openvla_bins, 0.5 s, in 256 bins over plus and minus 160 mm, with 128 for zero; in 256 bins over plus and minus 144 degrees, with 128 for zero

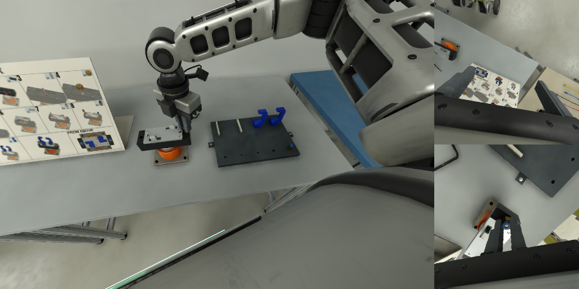R -98 -55 442, 0 58 81, 84 44 -31, 13. L -472 -51 -9, 0 58 81, -92 32 -23, 110. Base. Head -23 54. Camera 458, 0 -58 -81

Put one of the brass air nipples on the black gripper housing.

128 128 128 128 161 174 1 128 128 128 128 128 128 255 128 128 128 128 128
